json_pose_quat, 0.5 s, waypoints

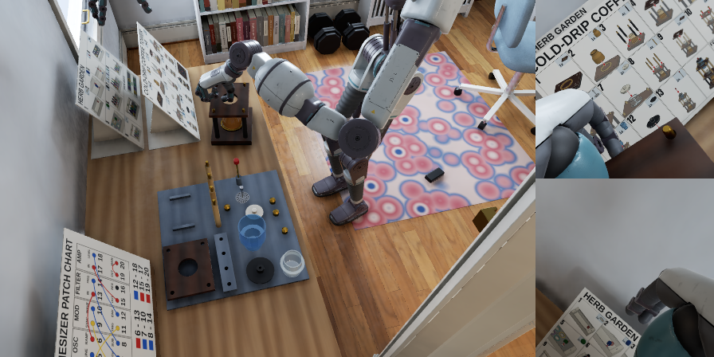R 817 -219 463, 0 0 -100, 100 0 0, 119, tips 21 -14 152, 30 130 154, 6 130 155. L 606 -78 141, 1 0 -100, -91 41 -1, 19, tips 25 -31 133, 26 -84 135, 9 -56 78. Base. Camera 881 1011 1162, -24 -55 -80, -91 41 -1
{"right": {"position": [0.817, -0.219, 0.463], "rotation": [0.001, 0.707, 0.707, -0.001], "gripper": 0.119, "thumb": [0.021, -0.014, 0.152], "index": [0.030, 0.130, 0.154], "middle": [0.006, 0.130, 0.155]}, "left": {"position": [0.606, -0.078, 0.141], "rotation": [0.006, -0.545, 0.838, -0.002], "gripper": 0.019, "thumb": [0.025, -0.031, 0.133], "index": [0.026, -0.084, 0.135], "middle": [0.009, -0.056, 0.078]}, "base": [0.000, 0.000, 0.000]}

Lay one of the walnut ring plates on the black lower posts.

{"right": {"position": [0.817, -0.219, 0.462]}, "left": {"position": [0.606, -0.078, 0.143], "rotation": [0.005, -0.545, 0.838, -0.002], "gripper": 0.030, "thumb": [0.025, -0.023, 0.135], "index": [0.025, -0.092, 0.135], "middle": [0.009, -0.056, 0.082]}}
